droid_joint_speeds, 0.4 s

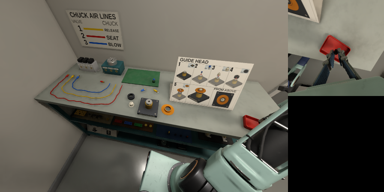R joints 32 38 -15 79 10 64 -88, 455 -387 73, 0 -1 -100, 62 -78 1, 15. Torso joints 315. Base. Camera -7 162 567, 61 22 -76, 34 -94 0

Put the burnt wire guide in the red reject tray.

[0.01, 0.06, 0.02, 0.06, 0.01, -0.12, -0.01, 1.00, 0.000, 0.000, 0.000, 0.000]
